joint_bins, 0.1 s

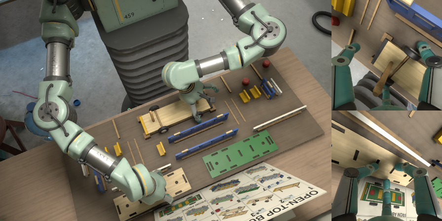R joints 79 25 -93 60 -114 88 97, 620 -175 39, 0 15 -99, -3 99 15, 43, tips 0 -30 147, 25 15 147, -26 15 147. L joints 80 16 -102 115 -146 126 29, 373 93 54, 0 34 -94, 88 -45 -16, 140, tips 0 81 146, 64 -37 148, -68 -41 146. Torso joints 434. Base. Camera 781 -131 914, -44 9 -89, 38 92 -9

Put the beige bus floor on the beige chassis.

128 126 128 124 129 128 125 78 128 128 128 128 128 128 128 128 128 128 128 128 128 128 128 128 255 128 128 128 128 128 128 128 129 129 128 128 128 128
